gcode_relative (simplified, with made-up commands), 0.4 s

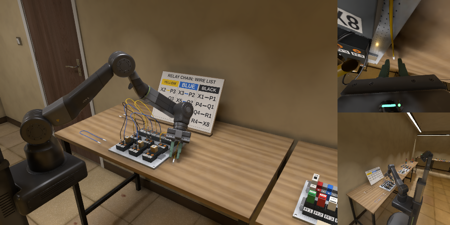R 437 -418 27, -65 -17 -74, 46 -86 -20, 22. Base. Camera -372 -1022 677, 73 56 -39, 59 -80 -5

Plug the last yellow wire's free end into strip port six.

G91 G1 X-0.5 Y-0.2 Z-7.1 A0.0 B0.3 C-0.1 S0.3
